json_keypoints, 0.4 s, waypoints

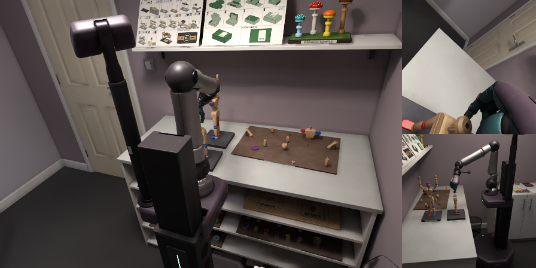R 424 143 255, 20 -3 -98, 18 98 1, 13, tips 16 26 124, 16 65 126, 7 45 63, -10 43 56, -22 42 51. Base. Camera -644 -398 859, 77 39 -50, 39 -91 -10
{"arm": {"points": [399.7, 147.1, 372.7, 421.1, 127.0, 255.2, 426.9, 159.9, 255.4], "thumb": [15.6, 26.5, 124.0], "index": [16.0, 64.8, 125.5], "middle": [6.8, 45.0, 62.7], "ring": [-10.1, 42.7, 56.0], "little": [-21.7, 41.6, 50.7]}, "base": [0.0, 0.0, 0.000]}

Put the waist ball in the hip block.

{"arm": {"points": [399.8, 144.9, 372.2, 422.4, 131.4, 254.7, 425.9, 151.1, 254.8], "thumb": [17.1, 41.6, 120.0], "index": [17.7, 49.5, 120.8], "middle": [6.8, 45.1, 62.6], "ring": [-10.2, 42.9, 55.7], "little": [-21.2, 41.2, 51.2]}, "base": [-0.1, 0.1, 0.000]}
